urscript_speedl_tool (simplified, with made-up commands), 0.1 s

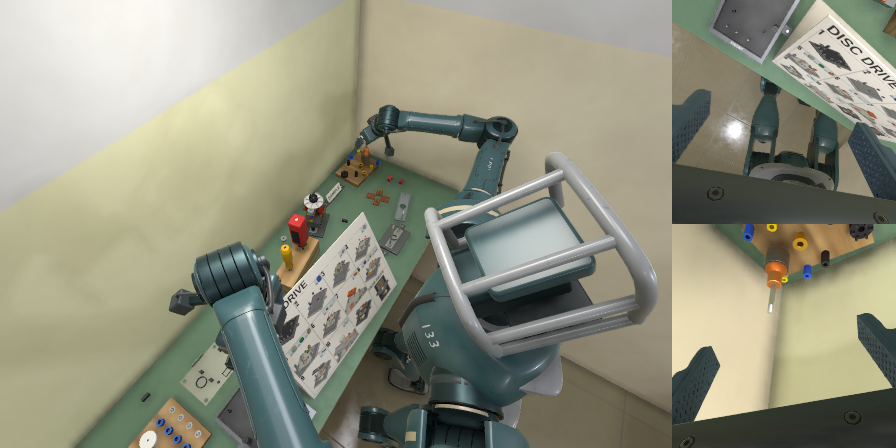R 118 728 933, -13 78 61, -85 23 -47, 110. L -124 526 170, 0 100 0, 23 0 97, 110. Base. Camera 958, -1 80 60, 100 1 0

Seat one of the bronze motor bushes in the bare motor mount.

right: speedl(in_tool([0.039, 0.044, 0.069, -0.06, -0.02, 0.47]), a=5)
right: rq_move(0)
left: speedl(in_tool([0.000, 0.000, 0.000, 0.00, 0.00, 0.00]), a=5)
left: rq_move(0)
set_base([0.000, 0.000, 0.00])
